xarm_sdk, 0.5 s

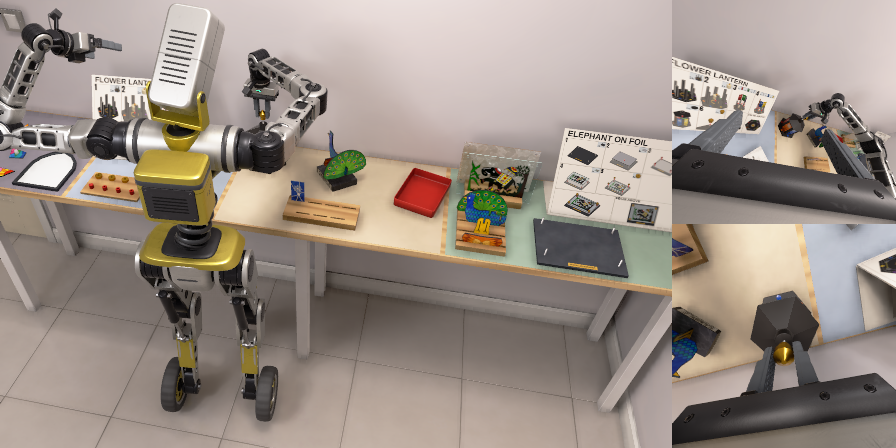R 540 -108 213, 0 0 -100, 15 99 0, 25. L 325 308 529, 74 -45 -51, -26 -88 40, 110. Base. Camera -1220 -496 1376, 73 5 -69, 9 -100 3
right.set_servo_cartesian([539.8, -108.2, 213.1, 179.9, -0.1, 171.6])
right.set_gripper_position(197)
left.set_servo_cartesian([324.8, 308.0, 529.1, 141.6, -49.6, 14.8])
left.set_gripper_position(850)
base.move(0.0, 0.0, 0.0)

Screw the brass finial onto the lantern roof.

right.set_servo_cartesian([539.6, -108.0, 211.3, 179.9, 0.0, 172.0])
right.set_gripper_position(0)
left.set_servo_cartesian([324.7, 307.9, 529.2, 141.6, -49.6, 14.8])
base.move(-0.1, 0.0, 0.0)
